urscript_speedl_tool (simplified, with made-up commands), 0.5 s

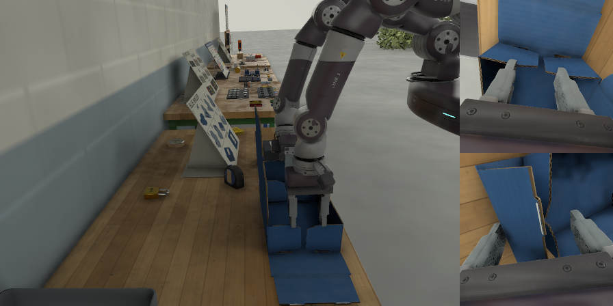R 153 437 972, -4 89 -46, 0 -46 -89, 94. L 158 421 707, 2 100 -1, -100 2 0, 57. Base. Camera 505, -1 34 94, 100 4 0

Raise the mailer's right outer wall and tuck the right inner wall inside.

right: speedl(in_tool([0.001, 0.103, -0.020, -0.29, -0.05, 0.02]), a=5)
right: rq_move(0)
left: speedl(in_tool([0.001, 0.000, 0.000, 0.00, 0.00, 0.00]), a=5)
left: rq_move(102)
set_base([0.000, 0.000, 0.000])
